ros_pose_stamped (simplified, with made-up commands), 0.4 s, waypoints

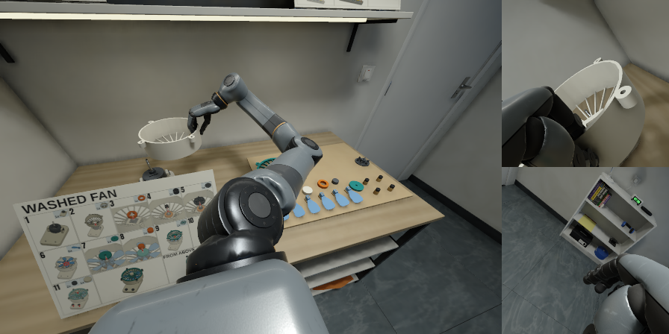R 436 -267 267, -1 0 -100, 100 1 -1, 96, tips 17 -13 122, 29 106 123, 6 107 125, -18 107 121. L 15 725 236, -27 1 -96, 96 6 -27, 0, tips 17 -37 124, 24 -52 125, 6 -53 124, -14 -57 120. Base. Head 76 40. Camera 71 83 552, 19 75 -64, 97 -24 0
right_pose: {position: {x: 0.4358, y: -0.2671, z: 0.2668}, orientation: {x: -0.705, y: -0.709, z: 0.002, w: 0.001}}
right_gripper: {position: 0.0960}
right_thumb: {thumb_x: 0.0169, thumb_y: -0.0127, thumb_z: 0.1219}
right_index: {index_x: 0.0291, index_y: 0.1060, index_z: 0.1235}
right_middle: {middle_x: 0.0056, middle_y: 0.1070, middle_z: 0.1246}
right_ring: {ring_x: -0.0180, ring_y: 0.1068, ring_z: 0.1211}
left_pose: {position: {x: 0.0148, y: 0.7255, z: 0.2361}, orientation: {x: -0.680, y: -0.720, z: 0.090, w: 0.101}}
left_gripper: {position: 0.0000}
left_thumb: {thumb_x: 0.0168, thumb_y: -0.0375, thumb_z: 0.1237}
left_index: {index_x: 0.0239, index_y: -0.0518, index_z: 0.1253}
left_middle: {middle_x: 0.0056, middle_y: -0.0526, middle_z: 0.1240}
left_ring: {ring_x: -0.0135, ring_y: -0.0574, ring_z: 0.1202}
base: {forward: 0.0000, left: 0.0000, turn_left: 0.000}
head: {pan: 1.327, tilt: 0.691}

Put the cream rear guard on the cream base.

right_pose: {position: {x: 0.4355, y: -0.2674, z: 0.2669}, orientation: {x: -0.705, y: -0.709, z: 0.002, w: 0.001}}
right_thumb: {thumb_x: 0.0168, thumb_y: -0.0127, thumb_z: 0.1219}
right_index: {index_x: 0.0291, index_y: 0.1059, index_z: 0.1235}
left_pose: {position: {x: -0.1071, y: 0.7284, z: 0.2339}, orientation: {x: -0.539, y: -0.831, z: 0.109, w: 0.086}}
left_thumb: {thumb_x: 0.0246, thumb_y: -0.0775, thumb_z: 0.1017}
left_index: {index_x: 0.0219, index_y: -0.0271, index_z: 0.1131}
left_middle: {middle_x: 0.0056, middle_y: -0.0433, middle_z: 0.1183}
left_ring: {ring_x: -0.0136, ring_y: -0.0527, ring_z: 0.1183}
